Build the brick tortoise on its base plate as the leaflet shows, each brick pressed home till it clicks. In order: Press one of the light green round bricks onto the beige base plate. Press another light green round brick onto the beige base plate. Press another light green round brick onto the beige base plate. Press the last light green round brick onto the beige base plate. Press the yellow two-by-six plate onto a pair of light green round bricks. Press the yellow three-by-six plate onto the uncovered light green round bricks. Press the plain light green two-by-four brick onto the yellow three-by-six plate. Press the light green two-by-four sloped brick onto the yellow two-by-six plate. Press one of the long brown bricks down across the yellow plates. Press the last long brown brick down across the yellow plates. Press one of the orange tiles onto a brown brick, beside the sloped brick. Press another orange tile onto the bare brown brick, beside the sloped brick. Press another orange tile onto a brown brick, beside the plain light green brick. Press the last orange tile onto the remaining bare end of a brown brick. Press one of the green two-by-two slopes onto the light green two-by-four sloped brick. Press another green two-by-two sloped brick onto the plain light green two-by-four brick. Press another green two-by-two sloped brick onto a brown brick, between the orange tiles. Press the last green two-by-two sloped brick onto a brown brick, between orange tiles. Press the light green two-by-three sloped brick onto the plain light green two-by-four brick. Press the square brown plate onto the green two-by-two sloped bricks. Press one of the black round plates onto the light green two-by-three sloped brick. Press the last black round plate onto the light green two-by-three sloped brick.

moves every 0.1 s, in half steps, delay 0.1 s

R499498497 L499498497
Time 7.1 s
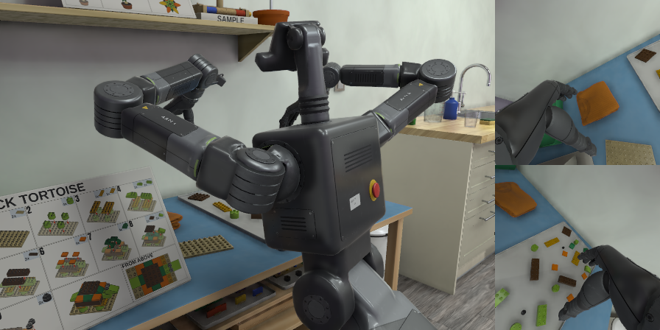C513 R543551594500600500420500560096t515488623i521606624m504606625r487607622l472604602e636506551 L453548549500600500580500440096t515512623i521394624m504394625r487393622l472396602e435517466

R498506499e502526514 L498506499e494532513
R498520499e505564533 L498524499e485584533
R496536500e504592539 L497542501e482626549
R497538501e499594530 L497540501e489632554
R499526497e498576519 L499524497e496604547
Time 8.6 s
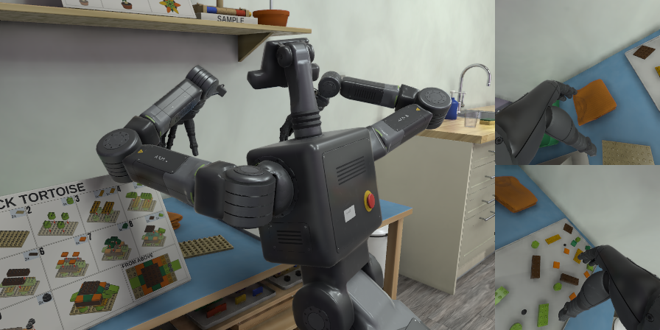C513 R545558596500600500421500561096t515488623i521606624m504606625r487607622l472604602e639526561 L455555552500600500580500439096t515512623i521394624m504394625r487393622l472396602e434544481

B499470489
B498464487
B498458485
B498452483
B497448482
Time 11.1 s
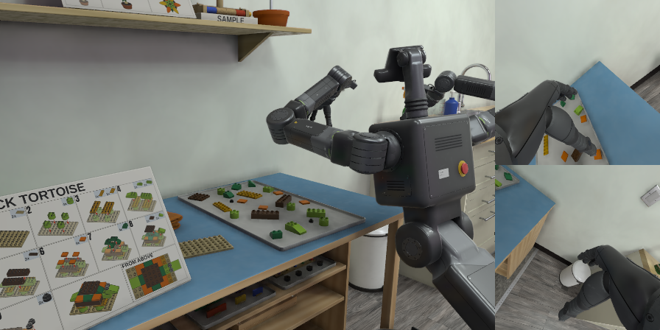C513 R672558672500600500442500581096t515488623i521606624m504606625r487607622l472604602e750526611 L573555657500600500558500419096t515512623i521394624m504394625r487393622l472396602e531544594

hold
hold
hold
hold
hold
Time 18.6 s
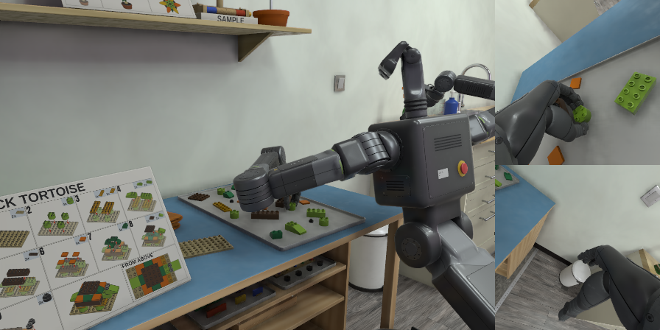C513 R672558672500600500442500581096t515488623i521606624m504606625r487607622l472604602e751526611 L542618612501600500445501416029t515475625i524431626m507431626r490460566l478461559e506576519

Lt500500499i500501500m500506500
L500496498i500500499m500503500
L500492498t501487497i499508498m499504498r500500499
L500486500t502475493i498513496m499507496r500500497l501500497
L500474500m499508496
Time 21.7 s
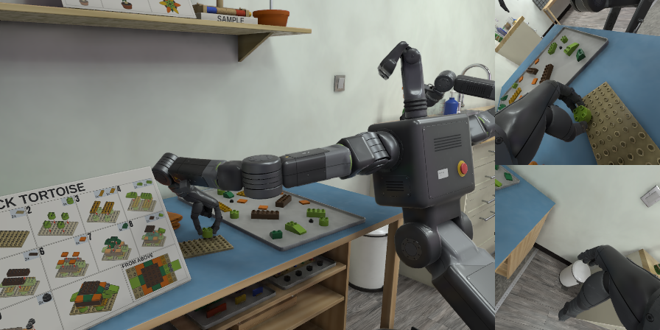C513 R672558672500600500442500581096t515488623i521606624m504606625r487607622l472604602e751526611 L472614542501600500409501458022t515472624i525434626m506436625r490457556l478458551e511560496

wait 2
L502498501
hold
Lt505472490i496520493
L500498502
hold
L501502504500494500500
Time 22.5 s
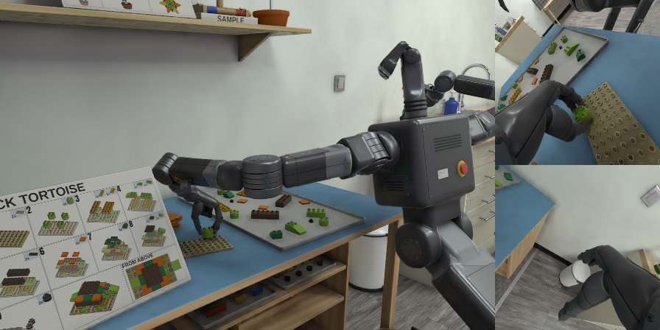C513 R672558672500600500442500581096t515488623i521606624m504606625r487607622l472604602e751526611 L472614542501600500409501458022t515472624i525434626m506436625r490457556l478458551e511560495

L501508506500486500500
L503510505498484500500
L503508503
hold
L500504500
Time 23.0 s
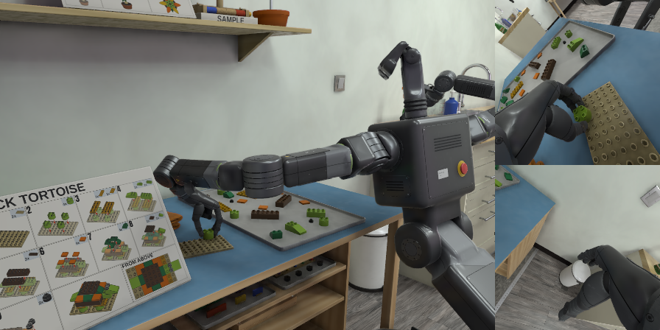C513 R672558672500600500442500581096t515488623i521606624m504606625r487607622l472604602e751526611 L472616543501600499413500450023t515472624i525434626m506436625r490457556l478458551e511560494

L500506500
L500508500
L500510502
L500514502
L500518502500500500500i495520493m500509496
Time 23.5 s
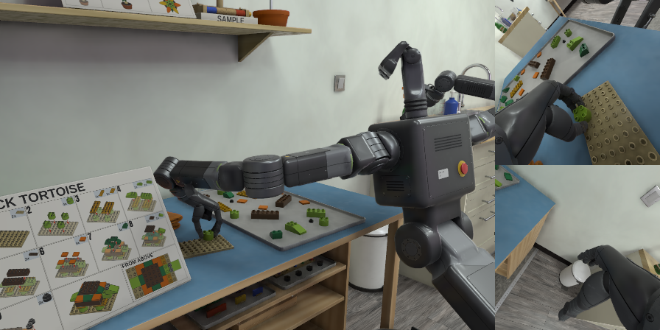C513 R672558672500600500442500581096t515488623i521606624m504606625r487607622l472604602e751526611 L472617543500600500413500450022t515473624i525434626m506436625r490457556l478458551e511560494

L500520500
L500520500
Lt503471489i498516495m500511495
hold
hold
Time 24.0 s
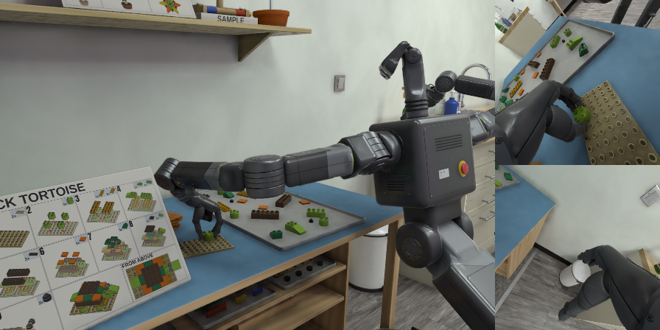C513 R672558672500600500442500581096t515488623i521606624m504606625r487607622l472604602e751526611 L472618543500600500413501450023t514473624i524434625m506437624r490457556l478458551e511560494

L498524500502500500500t505462484i497520493m499515494
L498526499504500501500t505460482i496521492m499516493
L500528498
Lt505460482i496522492
hold
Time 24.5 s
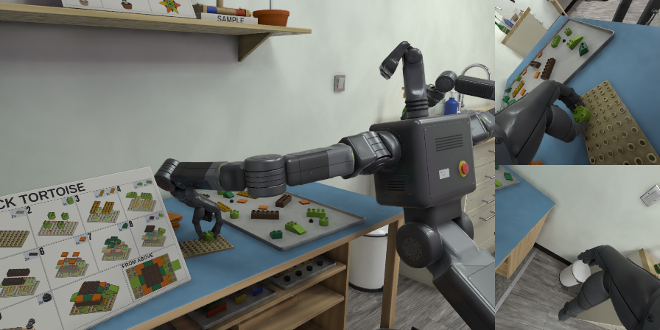C513 R672558672500600500442500581096t515488623i521606624m504606625r487607622l472604602e751526611 L472618543499600503414501450022t514473624i525435625m505437624r490457556l478458551e512560494

L499526502
hold
L500520500t502479494i497511497m500508497
L500508500t499500500i499500500m500500501
L500500500t500501500i500499500m500499500
L498498500t500501500i500498500m500498500
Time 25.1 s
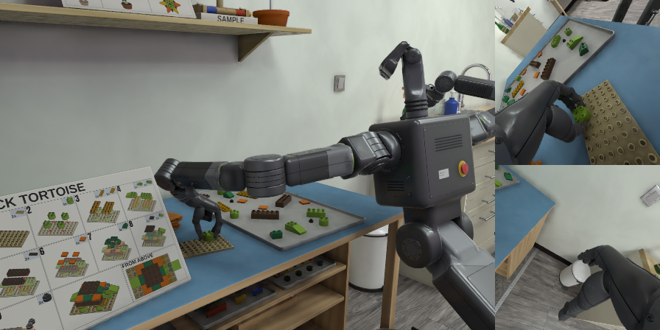C513 R672558672500600500442500581096t515488623i521606624m504606625r487607622l472604602e751526611 L472618543500600502413501450024t514474624i525434625m505437625r490457556l478458551e512560493

L500496500t500501500i500498500m500498500
L500492502t500502500i500498500m500497500
L500480502t500508500i499492500m500490500r500502503l500500502
L500464502t501508500i499492500m501490500r500503504l500501503
L514454505500506500500t501506500i498494500r500501505l501503504
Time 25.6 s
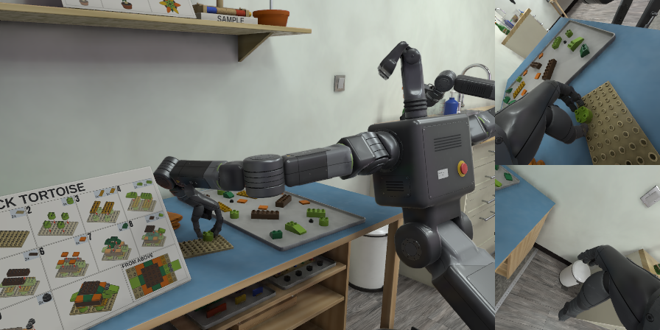C513 R672558672500600500442500581096t515488623i521606624m504606625r487607622l472604602e751526611 L472615543500600502413501450036t514479624i525428626m505429625r490458557l478459552e512559493

L538454512500516500500t501502500r500501503l501502505
L562466520500526500500r500500502l500500503
L578480527500534498500r500500502l500500503
L587492531500538498500r500500502
L592498532500540498500r500500502l501501502
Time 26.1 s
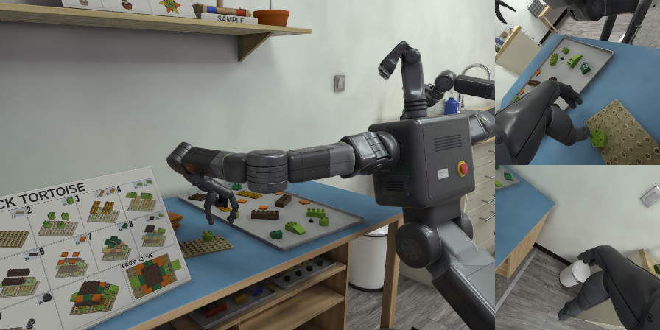C513 R672558672500600500442500581096t515488623i521606624m504606625r487607622l472604602e751526611 L484607547501600502405501467044t515483624i524424625m506424625r490459562l478461558e514555490

L592498532500538500500r500500502
L592498532500538500500r500500502l500500501
L590500532500538500500r500500502
L590500532500540498500
L589500530498540499500
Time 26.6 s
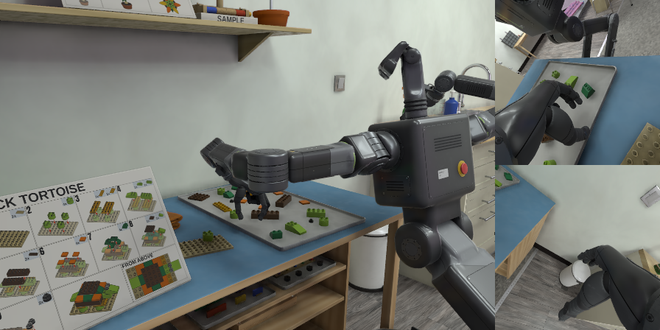C513 R672558672500600500442500581096t515488623i521606624m504606625r487607622l472604602e751526611 L507607555501600501400501500044t515483624i524424625m506424625r490460565l478461559e514555490

L589498530498540500500
L589498530500538500500
L590498532500538500500e480532546
L589500530500538500500e479534558
L589500530500540500500
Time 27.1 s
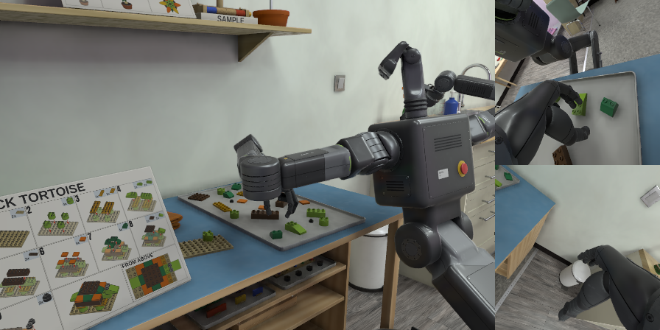C513 R672558672500600500442500581096t515488623i521606624m504606625r487607622l472604602e751526611 L529607562500600500406500533044t515483624i524424625m506424625r490460566l478461559e510562497

L589500530500540498500
L589500530500538498500
L589500530500538500500
L587498531500538500500e488530608
L578500527500534500500e491512603
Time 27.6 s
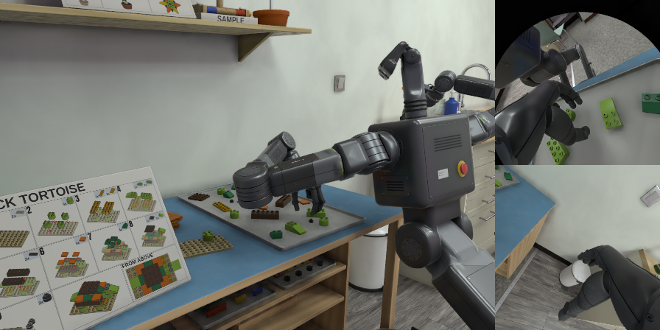C513 R672558672500600500442500581096t515488623i521606624m504606625r487607622l472604602e751526611 L551607569500600500422500563044t515483624i524424625m506424625r490460566l478461559e506574517

L567502523500530500500e495500592
L551508517500522498500e502504571
L538514512500516498500e504502551
L522514505500508498500e503500528
L509508502e500498510
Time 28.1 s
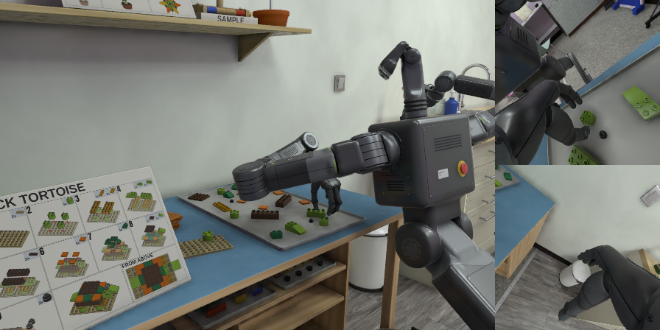C513 R672558672500600500442500581096t515488623i521606624m504606625r487607622l472604602e751526611 L565609574500600499437500577044t515483624i524424625m506424625r490460566l478461559e505575538

hold
hold
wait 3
L498500499
L497500497
hold
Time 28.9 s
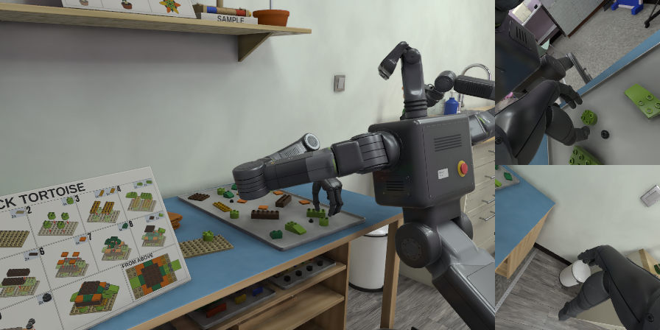C513 R672558672500600500442500581096t515488623i521606624m504606625r487607622l472604602e751526611 L565610575500600500437500578044t515483624i524424625m506424625r490460566l478461559e505575539

hold
hold
L498516499500504500500
L498530499500506500500
L498536499
L498530499t500497500i500503500m500502500
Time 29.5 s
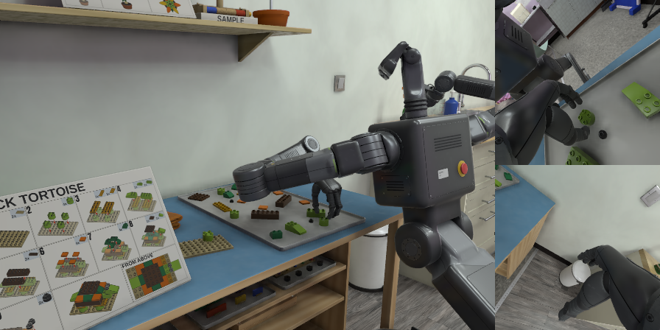C513 R672558672500600500442500581096t515488623i521606624m504606625r487607622l472604602e751526611 L565613574500600499439500579044t515483624i524424625m506424625r490460566l478461559e505577539

L500520498t500495500i500505500m500504500
L500508500i500505500
L500504500t500495500i500505500m501504500
Lt500496500i500505500m501504500
Lt500496500i500505500m500504500
